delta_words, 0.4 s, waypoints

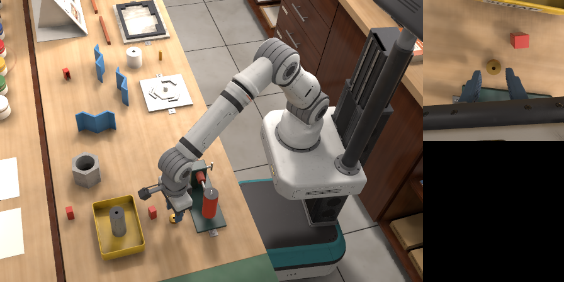R -18 1206 733, 0 100 0, -52 0 86, 38. Camera 1256, 6 77 64, 100 -7 0

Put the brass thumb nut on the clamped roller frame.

R down 34 tipaway 0
